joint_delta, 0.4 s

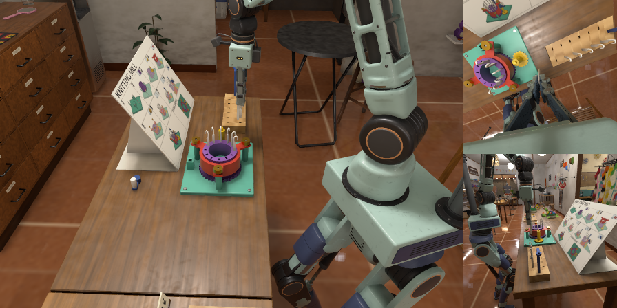R joints 57 20 -11 104 5 55 -43, 217 -427 1030, 0 -1 -100, -47 -88 1, 3. Torso joints 378. Base. Camera 532 463 1573, -24 -74 -63, -95 30 0

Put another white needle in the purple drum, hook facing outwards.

R382380503579471543762498 B500500500
